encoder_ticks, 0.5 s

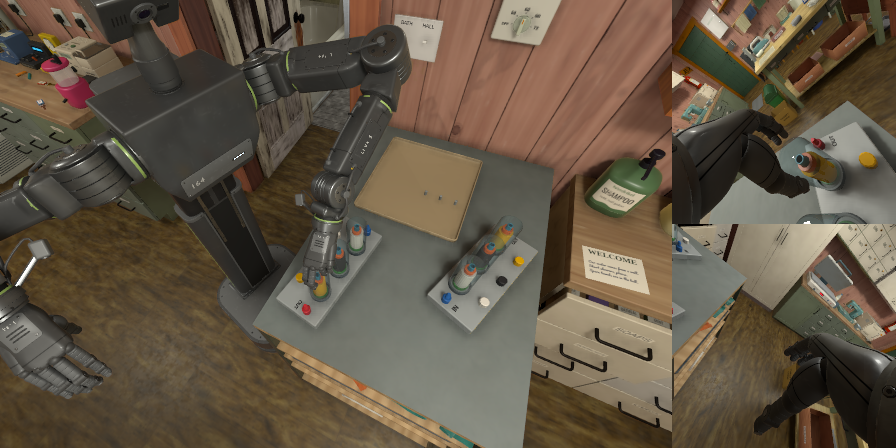R joints 109 113 -81 140 -91 80 -152, 324 -384 1173, 0 0 -100, 100 0 0, 81, tips 13 -10 103, 18 89 104, 3 90 105, -11 90 102, -24 88 86. L joints 109 30 -125 118 69 -24 33, 437 -8 1023, 5 -3 -100, -37 93 -4, 57, tips 14 -3 104, 19 -73 105, 5 -71 105, -8 -36 47, -18 -35 43. Torso joints 799. Base. Camera 697 -198 1651, -41 41 -81, 75 67 -4
3283,3334,1129,3646,1007,2953,320,81,13,-10,103,18,89,104,3,90,105,-11,90,102,-24,88,86,3294,2386,630,3391,2831,1772,2426,57,14,-3,104,19,-73,105,5,-71,105,-8,-36,47,-18,-35,43,799,0,0,2048

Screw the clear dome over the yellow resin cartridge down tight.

3282,3334,1126,3646,1004,2951,320,81,13,-10,103,18,89,104,3,90,105,-11,90,102,-24,88,86,3167,2439,755,3423,2526,1665,2611,64,13,-1,105,19,-77,105,6,-78,105,-8,-34,54,-18,-34,46,800,0,0,2048
